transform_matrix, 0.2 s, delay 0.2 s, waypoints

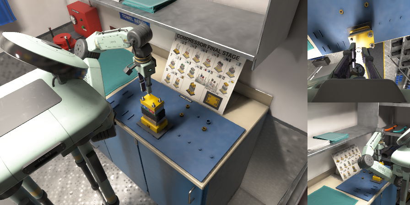R 450 -69 252, 0 0 -100, -20 -98 0, 16. Base. Camera -11 -678 912, 45 56 -70, 72 -68 -9
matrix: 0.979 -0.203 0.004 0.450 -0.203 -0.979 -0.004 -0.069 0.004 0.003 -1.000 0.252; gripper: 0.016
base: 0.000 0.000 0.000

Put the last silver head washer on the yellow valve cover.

matrix: 0.979 -0.203 0.004 0.449 -0.203 -0.979 -0.002 -0.070 0.005 0.001 -1.000 0.253; gripper: 0.009
base: 0.007 0.027 0.044
